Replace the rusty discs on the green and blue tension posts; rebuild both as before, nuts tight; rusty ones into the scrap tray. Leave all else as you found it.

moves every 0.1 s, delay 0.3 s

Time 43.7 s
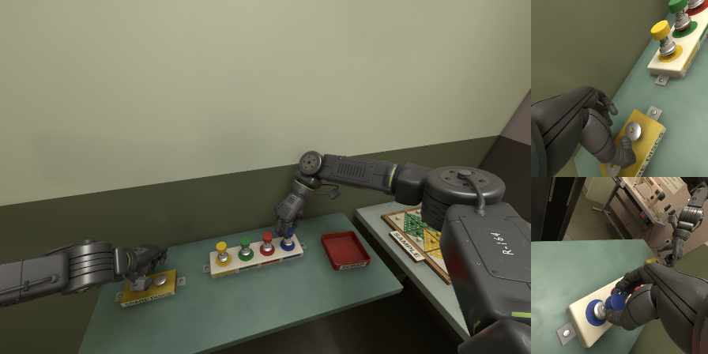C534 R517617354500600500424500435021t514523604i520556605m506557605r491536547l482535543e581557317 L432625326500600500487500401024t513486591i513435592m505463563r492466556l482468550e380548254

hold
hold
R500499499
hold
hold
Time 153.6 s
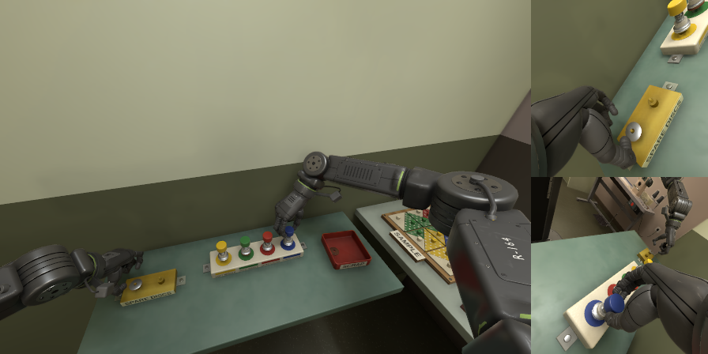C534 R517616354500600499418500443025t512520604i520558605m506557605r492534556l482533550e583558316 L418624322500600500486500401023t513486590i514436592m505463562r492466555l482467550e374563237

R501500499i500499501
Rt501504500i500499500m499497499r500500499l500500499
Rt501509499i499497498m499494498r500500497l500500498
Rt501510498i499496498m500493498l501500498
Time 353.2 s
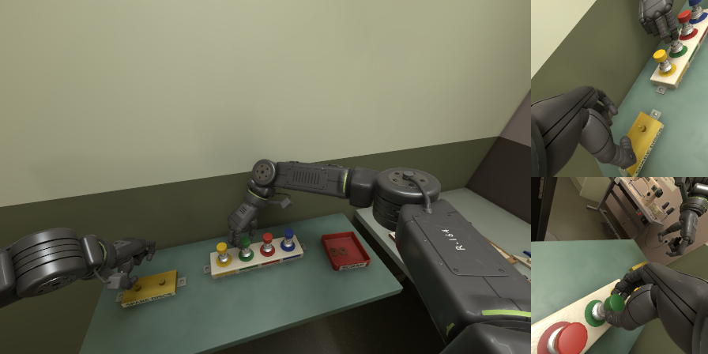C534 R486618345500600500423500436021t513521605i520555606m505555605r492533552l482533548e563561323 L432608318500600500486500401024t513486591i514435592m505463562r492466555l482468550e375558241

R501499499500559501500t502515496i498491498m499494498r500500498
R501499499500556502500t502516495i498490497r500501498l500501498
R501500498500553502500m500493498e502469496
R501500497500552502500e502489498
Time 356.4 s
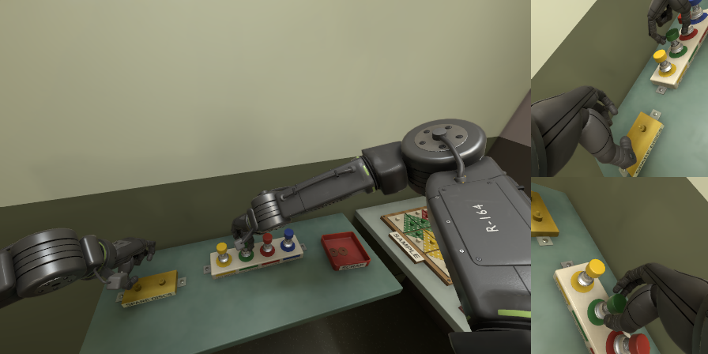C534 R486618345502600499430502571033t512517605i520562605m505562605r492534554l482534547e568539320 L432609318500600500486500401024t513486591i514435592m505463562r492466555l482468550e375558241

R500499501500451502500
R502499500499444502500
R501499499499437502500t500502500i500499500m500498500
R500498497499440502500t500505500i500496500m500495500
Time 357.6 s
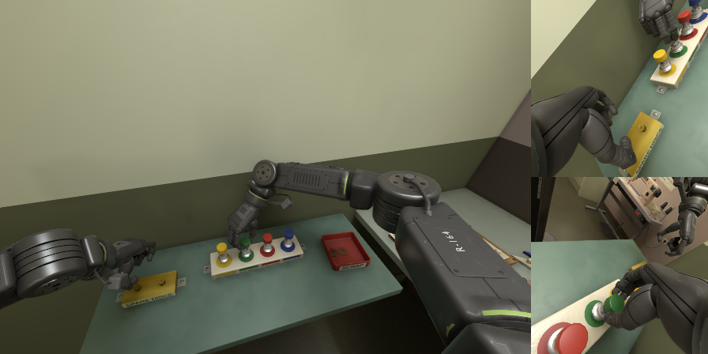C534 R486618345500600500423499436023t513520605i520556605m505555606r492534556l482533550e563562323 L432609318500600500486500401024t513486591i514435592m505463562r492466555l482468550e375558241

Rt501513497i499496498m500493498r500500497l500500498
R501500500l501500498
Ri499495499l501500498
Rr500500498l501500498
Rt500511498r500500498l500500498
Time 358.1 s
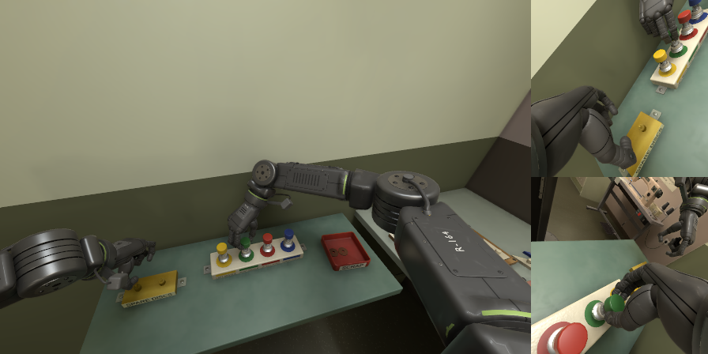C534 R486618345500600500424500435021t513521604i520555605m505555605r492534554l482533548e563562323 L432609318500600500486500401024t513486591i514435592m505463562r492466555l482468550e375558241

hold
Rr500500498l500500498
hold
R501500500500504500500
R501500500500515500500r500500498l500501499
R501500500500530500500e522492496
R502500500501547500500t500513497i499493498m499493498r500501498
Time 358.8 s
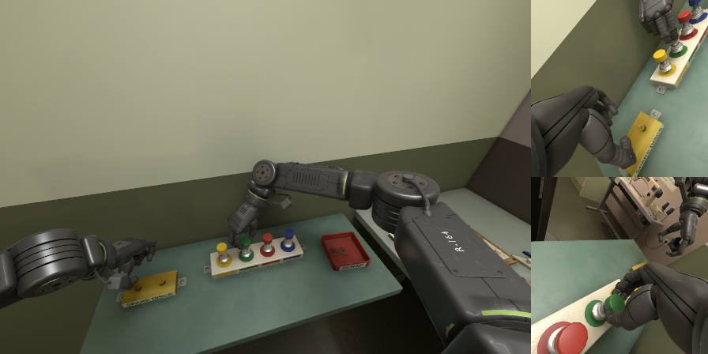C534 R486618345500600500424500435021t513521605i520555605m505555605r492534550l482533544e563562323 L432609318500600500486500401024t513486591i514435592m505463562r492466555l482468550e375558241

R502500500501558500500t500514496m499492497l500501499
R501500500500561501500t500515496i499492498e525466492
R501500499500559502500t500514496m500491497r499501499
R501500498500556502500i499491497l500501500e507474496
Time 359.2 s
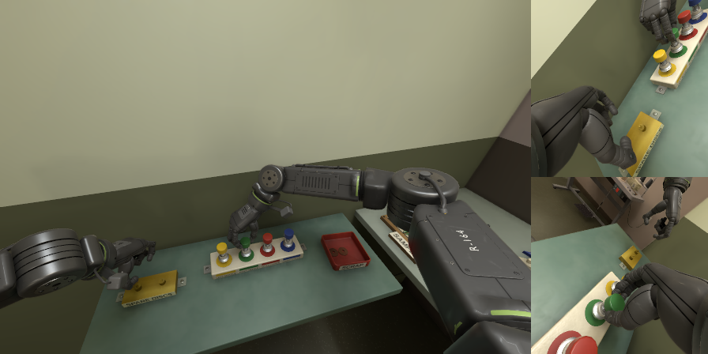C534 R486618346501600501406502466021t513522605i520556605m505555605r492534548l482534544e569560322 L432609318500600500486500401024t513486591i514435592m505463562r492466555l482468550e375558242

R501500498500555502500r500501499e505495498
R501500498500556502500
R501500499501562502500
R500499499501567501500e473512509
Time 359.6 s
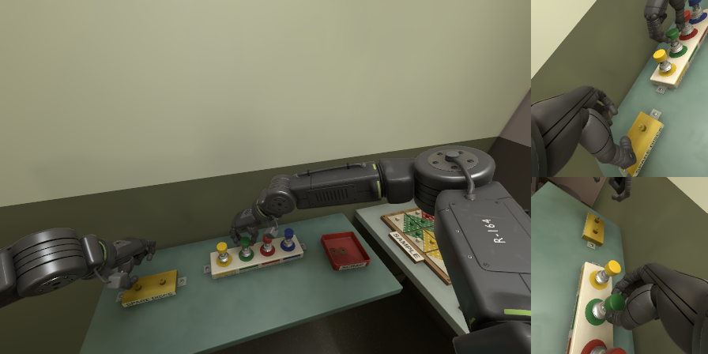C534 R486618346502600500405502532020t513522604i520555605m505555605r491535547l482535543e575549320 L432609318500600500486500401024t513486591i514435592m505463562r492466555l482468550e375558242

R500499499502571501500e457500511
R500500499502572500500e441483511
R500500499502572500500e427465506
R500500499501572499500e416451497
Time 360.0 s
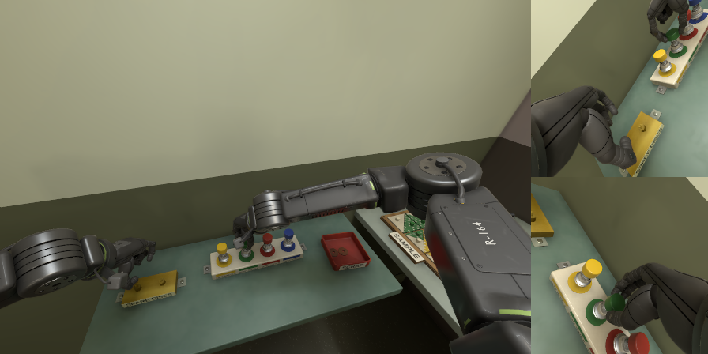C534 R486618345501600498448502585020t512522604i521555605m505555606r492536547l482535543e573552320 L432609318500600500486500401024t513486591i514435592m505463562r492466555l482468550e375558241

R501500499501573498500e411449487
R501499499502571498500e415456479
R501498499502561498500e430471478
R501498499502546499500t502510498i499495499m500494498e450484482
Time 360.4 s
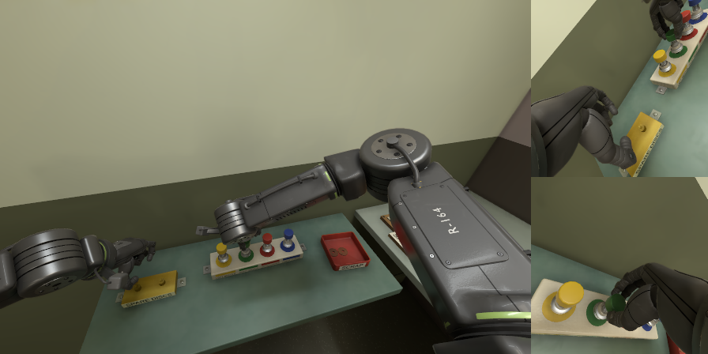C534 R486618346499600498525502597020t511522604i521555605m505555605r492536547l482535543e552543323 L432609318500600500486500401024t513486591i514435592m505463562r492466555l482468550e375558242

Rt501503500i500499500m500498500
R501499499500508500500t500499500i500501500m500501500e486495494
R500500499500492500500t500499500i500501500m500501500
R500500499500480500500t500499500i500502500m500502500
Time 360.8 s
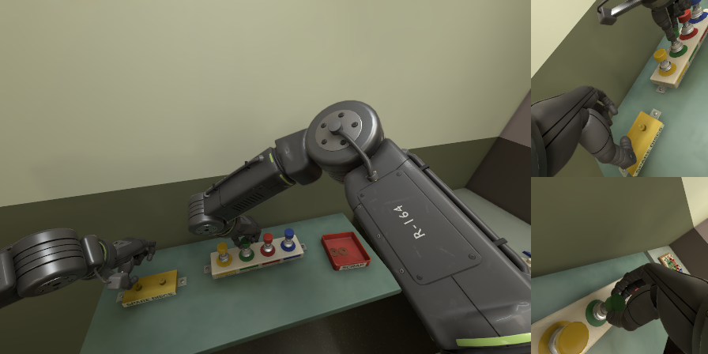C534 R486618346500600500578500562021t511522604i521555605m505555606r492536547l482535543e529531317 L432609318500600500486500401024t513486591i514435592m505463562r492466555l482468550e376558242

R501500499500461500500t500498500i500502500m500502500
R502500499499445500500t500496500i500505500m500505499r500500501l500500501e542498510
R502499498499434500500t501497500i499504500m500505499r500499503l500499503e563510516
R501499498500430501500m500503500r500498506l501497503e575521517
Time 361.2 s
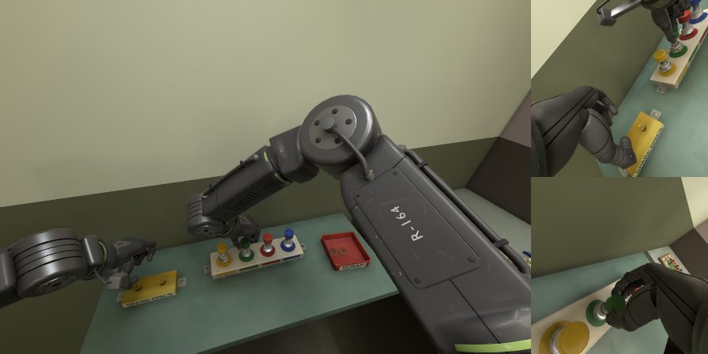C534 R486618346500600500573500569025t511520605i521557605m505558606r492536547l482535543e527529315 L432609318500600500486500401024t513486591i514435592m505463562r492466555l482468550e375558241

R501499499500428501500r500500504l500499503e579529513
R501499499501428501500t501500500r500500502e578531506
R501499499501428501500r500500502l500500501e571530500
R502499499501429501500l500500501e558525496
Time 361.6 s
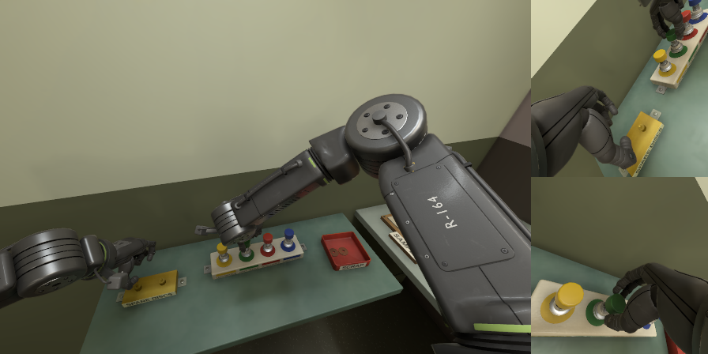C534 R486618346500600499509501600032t512517605i520561605m505562605r492534551l482533546e543530319 L432609318500600500486500401024t513486591i514435592m505463562r492466555l482468550e375558241

R502498500501437502500l500500501e539515495
R502498501501445502500r500500502l500500501
R501498501500451502500r500499502l501499503e510504498
R499498502501453502500e512525501
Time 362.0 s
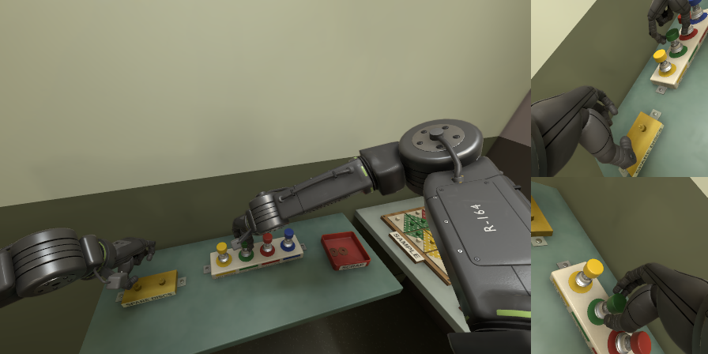C534 R486618345502600499434502575032t512517605i520561605m505562606r492534553l482533547e566539320 L432608318500600500486500401024t513486591i514435592m505463562r492466555l482468550e375558241

R498498502500453502500e514550503
R500499501500450502500
R502499500499442502500
R502499499499437502500t500503500i500498500m501496500
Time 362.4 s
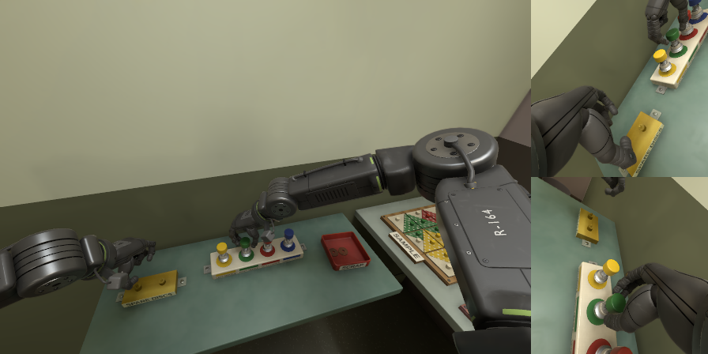C534 R486618345502600500404502527032t512517605i520561605m505562606r492534555l482532550e572541319 L432609318500600500486500401024t513486591i514435592m505463562r492466555l482468550e375558242

R500498497499441503500t500506500i500496500m501494500
R499498497499453503500i500496500m500494500
R499498497500470502500t500505500i500495500m500494499
Rt500500499i500495500m500499499
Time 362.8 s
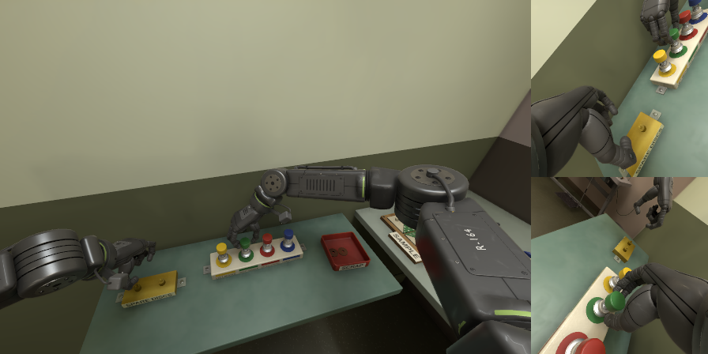C534 R486619346502600500406502465029t512518605i520560605m505560606r492533556l482532550e571558321 L432609318500600500486500401024t513486591i514435592m505463562r492466555l482468550e375558241

R501499499t500504499i500499500m500498499
Rt501511497i499498499m500496498r500501498l500501498
Rt501515496i499496498m500494498r500500497l501500498
Rt501511498i499496499l501500498
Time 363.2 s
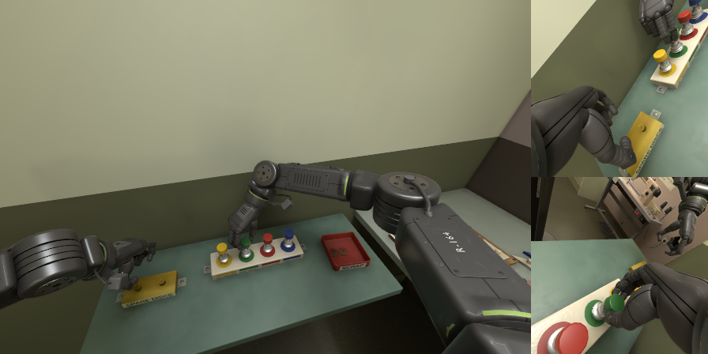C534 R486618345499600500423499436024t513520605i520556606m505556605r492533556l482532550e563563322 L432609318500600500486500401024t513486591i514435592m505463562r492466555l482468550e375558241

R500499499500506499500r500500498l500500498
R500499499500517499500r500500498l500500498
R501500499500533500500r500500498l500500498e525491495
R501500499501550500500
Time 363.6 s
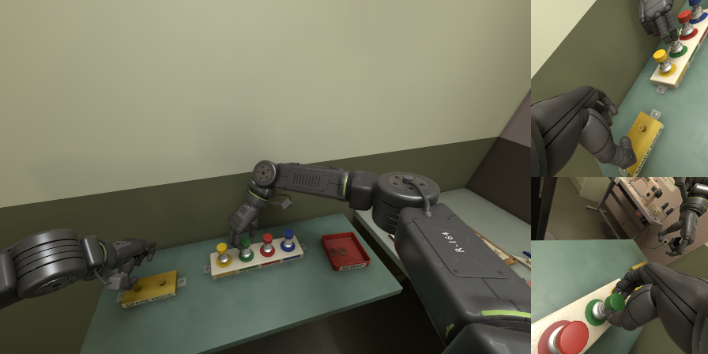C534 R486618346500600500424500436022t513522604i520557605m506556605r492534553l483533548e563563322 L432609318500600500486500401024t513486591i514435592m505463562r492466555l482468550e375558241

R501500499501559500500t500512497i500496499r500500498l500500498
R501499499500561501500t500513496i500495498r500500498e522466493
R501499499500558502500t501515496i499493498m499493498r500500498l500501498
R501500498500555502500r499501498e507476496
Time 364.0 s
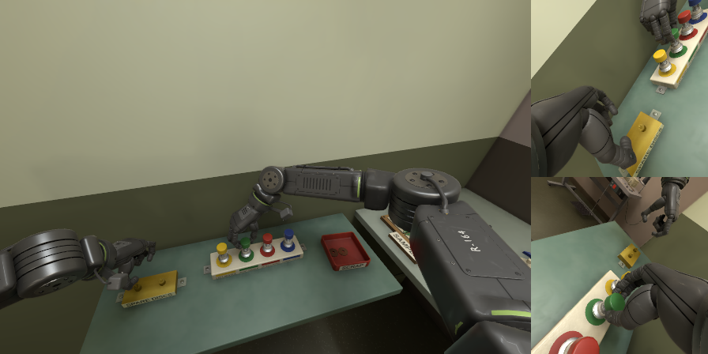C534 R486618346502600501405502470021t513522605i520557605m506556605r492533551l482533546e569560322 L432609318500600500486500401024t513486591i514435592m505463562r492466555l482468550e375558241

R500500497500554502500e502496499
R500499498500557502500l500501499
R500499499501563502500
R499499500501569501500e470512510
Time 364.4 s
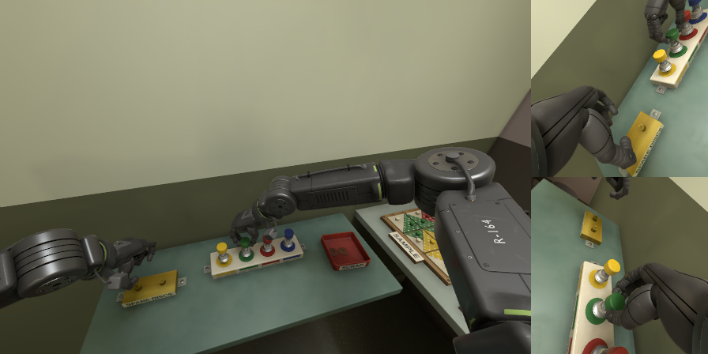C534 R486618346502600500406502534021t513523604i520557605m505556605r492534548l482534544e575549320 L432609318500600500486500401024t513486591i514435592m505463562r492466555l482468550e375558242

R499499500501572501500t502513496m500492497r500501499e453499512
R499499500502573500500e437478510
R499500500502573500500e425463505
R500499500502573499500e415450495
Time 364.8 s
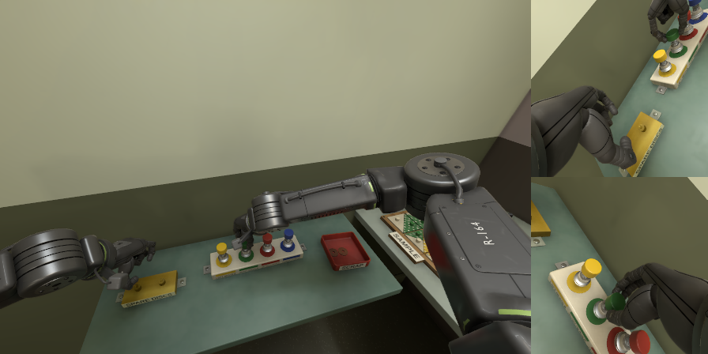C534 R486619345501600498451502587021t512523604i520557605m505556605r491534548l482535543e572552321 L432609318500600500486500401024t513486591i514435592m505463562r492466555l482468550e375558241

R501499500501573498500e411449485
R501498500501569498500e417459479
R501498500501559498500e433473478
R500498500501543499500t501509498i500496499m500496499r500501500e453486483
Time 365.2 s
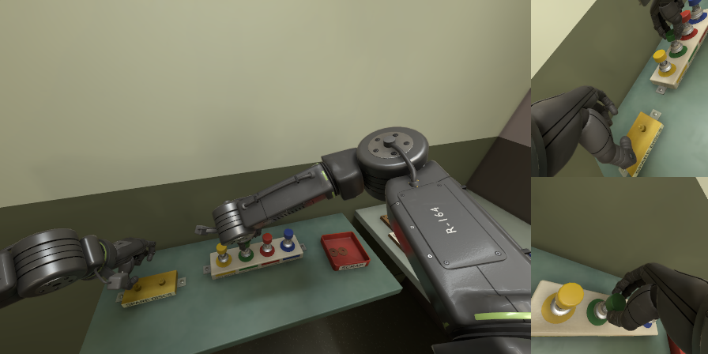C534 R486619345499600499529502596021t511523604i520557605m504556605r491535547l482535543e551543323 L432609318500600500486500401024t513486591i514435592m505463562r492466555l482468550e375558242

R500498500501522499500t500502500i500499500m500499500r500501500
R500498499500504500500t501500500i500501500m500501500r500499500
R501499499500490500500t501499500i500502500m500502500r500499500
R501499499499477500500t501499500i500503500m500502500e507490498
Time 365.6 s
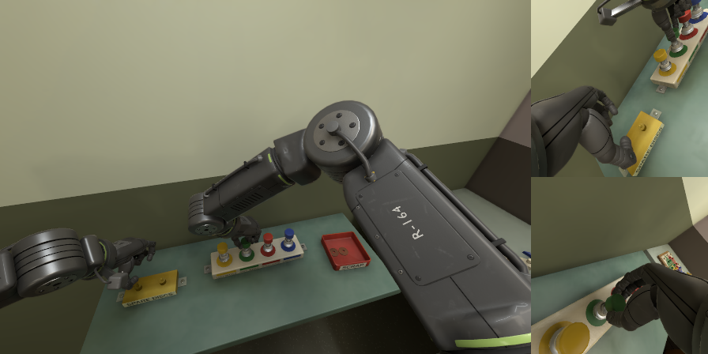C534 R486618346500600500579500561021t511522604i520556605m504556605r492536547l482535543e529531317 L432609318500600500486500401024t513486591i514435592m505463562r492466555l482468550e376558242

R501500499499458500500t501498500i500504500m500503500e522490502
R501500498499443500500t501498500m500503500e545500511
R501500498500433500500t501498499i500501500e564511516
R501499498500429501500e575522516
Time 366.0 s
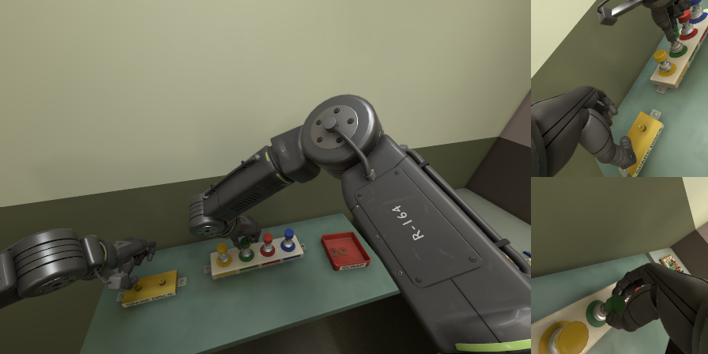C534 R486618346500600500571500571026t511519605i520559605m504558605r492535547l482535543e527529315 L432609318500600500486500401024t513486591i514435592m505463562r492466555l482468550e375558241

R501499498500428501500t500499500m500501500r500500502l500499502e580530512
R501498498501428501500i500501501r500499505l500499504e577531505
R501499499501428501500t500500501m501501500r500499504e570529499
R502499500501431501500t501500500i500501500e554525496
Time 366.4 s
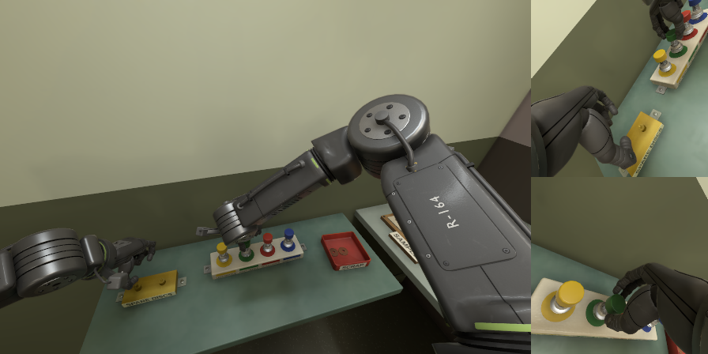C534 R486618346500600499504501600031t512517604i520561605m504560605r492535547l482534543e544530319 L432608318500600500486500401024t513486591i514435592m505463562r492466555l482468550e375558241

R502499500501438502500r500500502l500500501
R502498501501446502500l500500501e516500496
R500498502501452502500r500500502l500500501e509507499
R499498502501453502500r500500502l500500501e512531502
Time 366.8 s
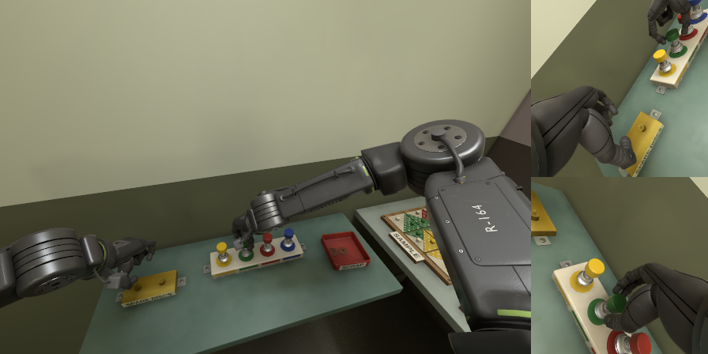C534 R486618345502600499431502573032t512517604i520562605m505561605r492534552l482534547e567539320 L432608318500600500486500401024t513486591i514435592m505463562r492466555l482468550e375558241

R499498502500452502500l500500501e514553503
R501499500499448502500r500500502l501500501
R502499499499441502500l501499502
R501498498499438502500t500503500i500497500m500496500
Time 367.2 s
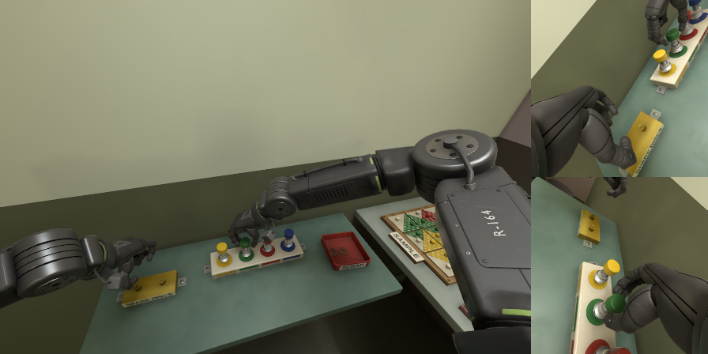C534 R486618346502600500403502525032t513517604i520562605m505562605r492534554l481533548e572542319 L432609318500600500486500401024t513486591i514435592m505463562r492466555l482468550e375558242

R499498498499444502500t500504500i500495500m500495500
R499498498499456502500t500504500m500495500
R500499498500473502500t500504500i500495500m500500499
Rt500504500i500495500m500501500
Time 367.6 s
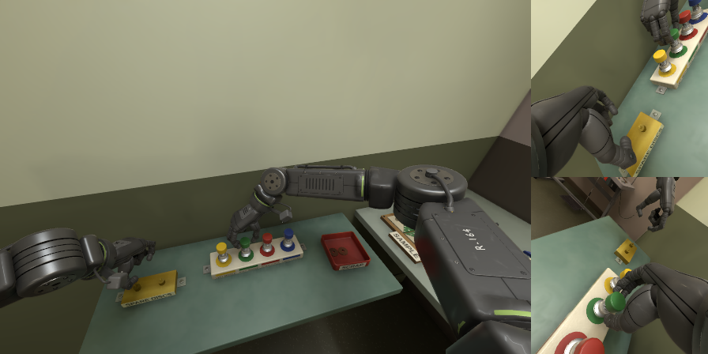C534 R486618346502600500408501462029t513518604i520560605m505560605r492534556l482533550e571558321 L432608318500600500486500401024t513486591i514435592m505463562r492466555l482468550e375558241

Rt500501500i500499500m500498500
Rt500507498i499497499m500495499r500500498l500501499
Rt501513497i499495498m500493498l500500498
Rt501514496i499493498m500493498r500500497l501500498
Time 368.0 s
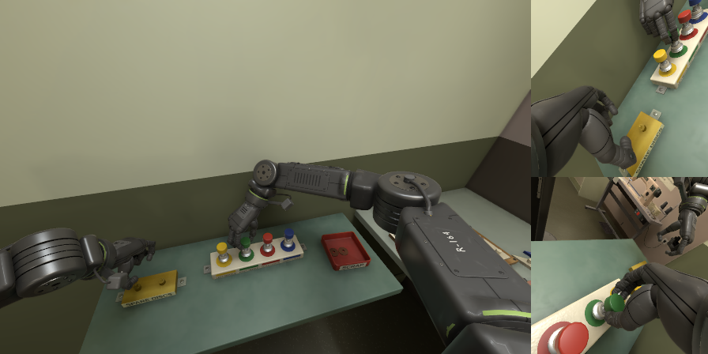C534 R486618345499600500423499436024t513521605i520557606m505558605r492534556l482532550e563563323 L432608318500600500486500401024t513486591i514435592m505463562r492466555l482468550e375558241

R500499499500508499500t501515496i499492498m499492498l501500498
R500499499500520499500r500500498l501500498e513493498
R501500499500537499500r500500498l500500498
R501500500501553500500t501514496i499494498r500500498l500500498
R501500500501560500500t501513497m500494498r500500498l500500498e531472492 Le499500501
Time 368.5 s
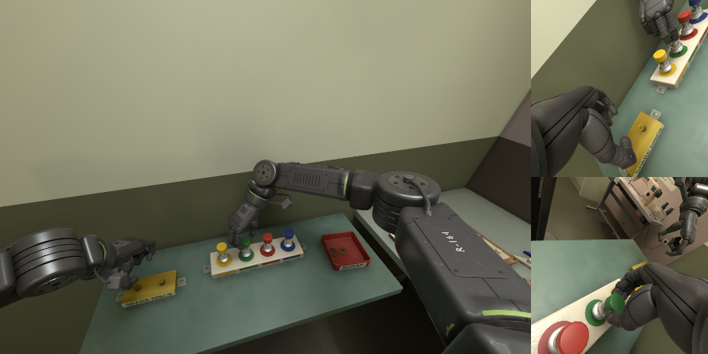C534 R486618345500600500423500437021t513522604i520556605m505555605r492534553l483533548e563562323 L432608318500600500486500401024t513486591i514435592m505463562r492466555l482468550e375558241

R501500500501559501500t501514496i499493498r500500498
R501500499500556502500r500500498l500501498
R501500498500554502500t500514496r500501498e505480497
R500500498500554502500
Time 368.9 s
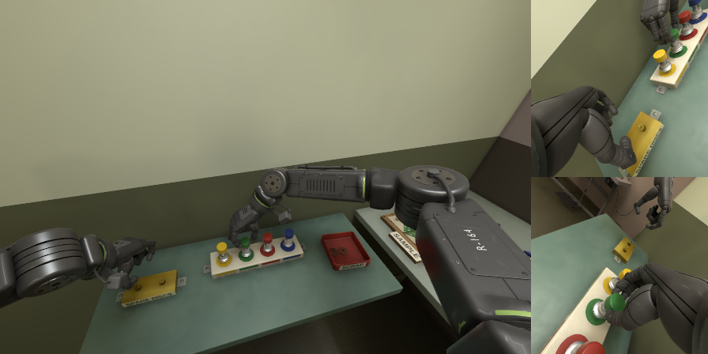C534 R486618346502600501402502482021t513522604i520556605m505555605r492533551l482533545e573557321 L432608318500600500486500401024t513486591i514435592m505463562r492466555l482468550e375558242

R500500498500557502500
R500499499501563502500m500492497r499501499l500501499
R500499500501568501500
R500499500502572501500e454500511
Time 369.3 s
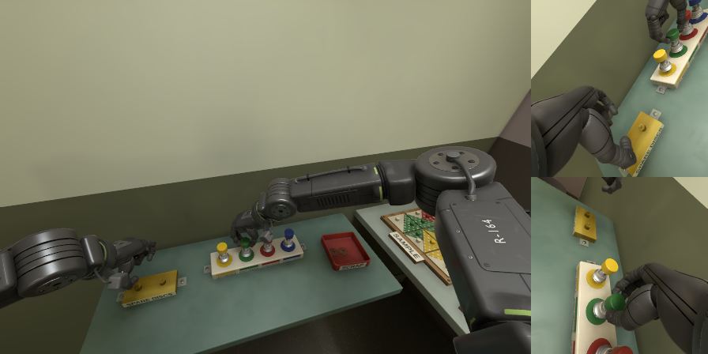C534 R486619346502600500410502543021t513523604i521556605m505556605r492534548l482534543e575549320 L432609318500600500486500401024t513486591i514435592m505463562r492466555l482468550e375558242

R499499499502573500500e437479510
R500500499501573499500e423460504
R500499500501572499500r500501499e413448494
R501499500501573498500e411449484
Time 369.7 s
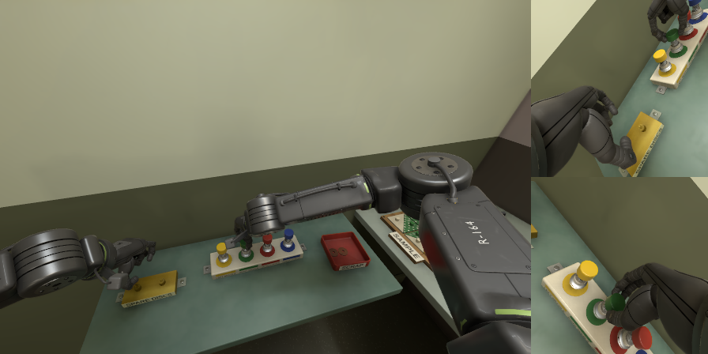C534 R486618345500600498462502592021t512523604i521556605m505556605r491535547l482535543e568552322 L432609318500600500486500401024t513486591i514435592m505463562r492466555l482468550e375558242

R501498500502568498500e419461479
R501498500502558498500e435476479
R501498500501541499500t501508498i499496499m500496498e455486483
R501499499500521500500t500501500i500499500m500499500
